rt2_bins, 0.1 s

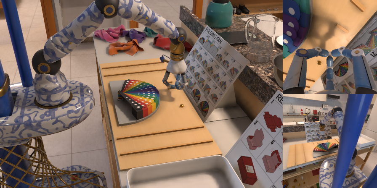R 603 -2 854, 1 0 -100, 100 0 1, 10, tips 0 -12 132, 11 6 132, -12 6 132. Base. Camera 216 -1170 1573, 16 84 -52, 98 -20 -2

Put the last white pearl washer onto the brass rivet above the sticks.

0 121 129 137 128 128 132 255 128 128 128 128 128 128 128 128 128 128 128 128
